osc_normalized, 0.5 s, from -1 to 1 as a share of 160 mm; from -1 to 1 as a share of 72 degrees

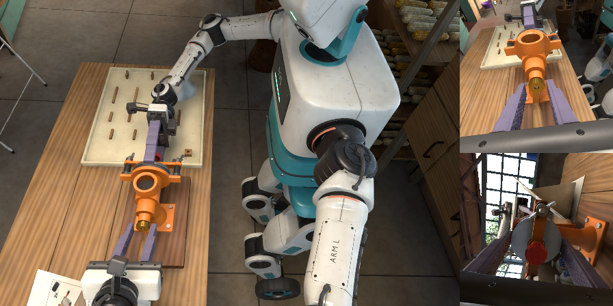R 444 134 159, 2 100 0, 0 0 -100, 88. L 448 293 160, -2 -87 -50, -100 2 1, 38. Base. Camera 305 577 835, -6 -59 -80, -100 2 6

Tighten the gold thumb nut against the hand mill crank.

[0.000, 0.000, 0.000, 0.000, 0.000, 0.000, -0.22, -0.004, -0.001, 0.001, 0.002, 0.101, 0.000, 1.00, 0.000, 0.000, 0.000]
